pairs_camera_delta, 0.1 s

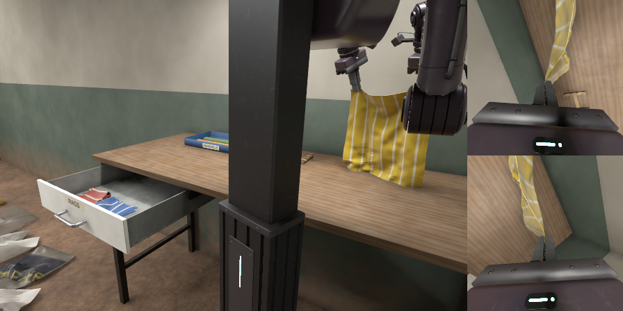R 562 -190 798, 32 80 51, 79 -52 32, 2. L 445 -246 991, 38 84 40, -79 51 -33, 2. Base. Camera 1202, 0 -96 -28

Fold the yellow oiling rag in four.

R: position x=+0 y=+12 z=+2 rotation rx=-0.3 ry=+2.2 rz=+0.6 grip=-2 | L: position x=+7 y=+10 z=+7 rotation rx=+0.4 ry=+2.1 rz=+0.8 grip=-2
